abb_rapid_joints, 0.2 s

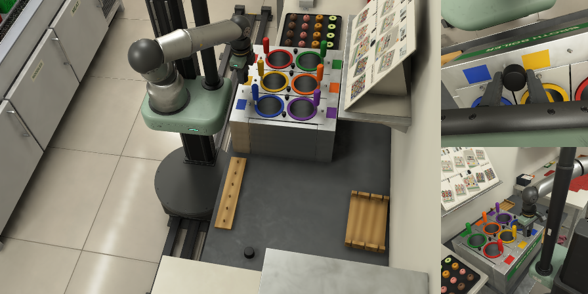R joints -12 42 110 136 -43 69 -113, 2 295 251, 1 0 -100, -99 17 -1, 34. Torso joints 464. Base. Camera 1207 606 1501, -56 -21 -80, -21 97 -11
MoveAbsJ [-11.8,42.2,109.6,135.9,-43.3,68.7,-113.4], vmax, fine, tool0;
g_MoveTo 34.0;
Set_torso [463.7];
Set_base [0.0,0.0,0.0];

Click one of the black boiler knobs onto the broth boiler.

MoveAbsJ [-23.2,39.1,105.6,135.4,-42.7,64.0,-111.1], vmax, fine, tool0;
g_MoveTo 24.2;
